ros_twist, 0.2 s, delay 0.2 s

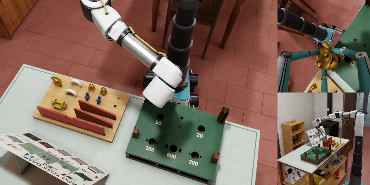R 480 -106 254, -57 16 -80, 79 -17 -59, 32, tips 0 -19 198, 21 14 199, -19 14 199. Base. Camera 1117 -196 1241, -53 -2 -85, -7 100 2

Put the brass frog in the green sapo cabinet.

twist: {linear: {x: 0.000, y: 0.025, z: 0.002}, angular: {x: -0.01, y: 0.00, z: 0.00}}
gripper: {position: 0.017}
thumb: {thumb_x: 0.000, thumb_y: -0.005, thumb_z: 0.000}
index: {index_x: 0.000, index_y: 0.000, index_z: 0.000}
middle: {middle_x: 0.000, middle_y: 0.000, middle_z: 0.000}
cmd_vel: {linear: {x: 0.113, y: 0.166}, angular: {z: 0.00}}
